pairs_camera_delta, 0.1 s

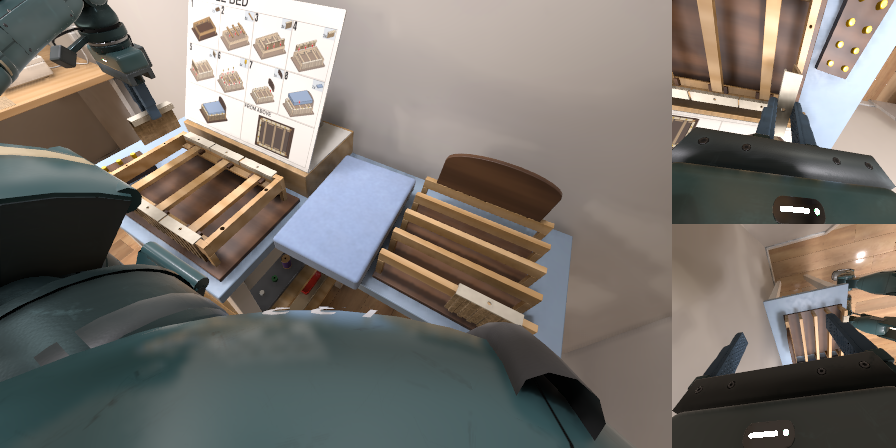R 490 -111 235, 1 62 78, -52 67 -53, 110. L -402 -245 573, 1 62 79, -82 -45 36, 20. Base. Head 31 52. Camera 465, 0 -62 -78

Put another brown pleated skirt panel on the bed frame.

R: position x=+0 y=+0 z=+0 | L: position x=-29 y=-2 z=+25 rotation rx=+0.0 ry=-1.5 rz=-1.8 grip=-20 | base forward=+0 left=+0 turn_left=+0.0
